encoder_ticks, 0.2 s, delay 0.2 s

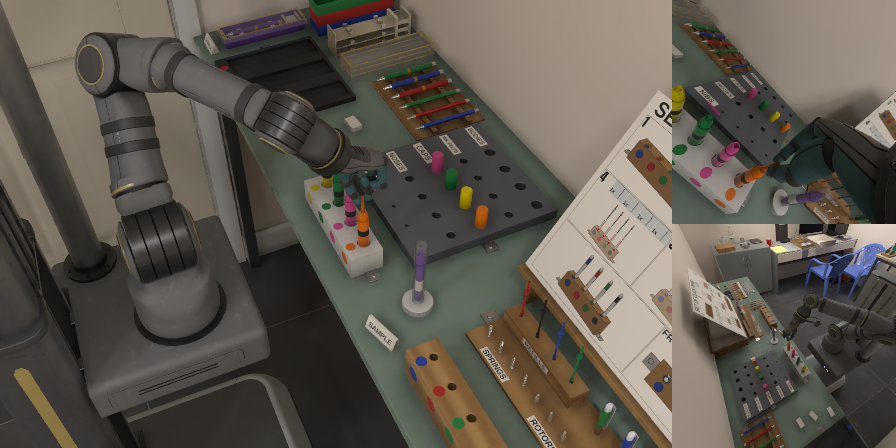R joints 88 -50 41 133 65 71 -66, 360 -61 127, 3 1 -100, 100 1 3, 0, tips 13 28 105, 14 45 106, 5 37 59. Torso joints 400. Base. Camera 57 -767 872, 24 65 -72, 92 -38 -4
3050,1484,2518,3563,2790,2854,1295,0,13,28,105,14,45,106,5,37,59,400,0,0,2048

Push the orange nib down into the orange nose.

3045,1473,2472,3540,2743,2908,1311,19,12,18,104,13,60,105,5,37,62,400,0,0,2048
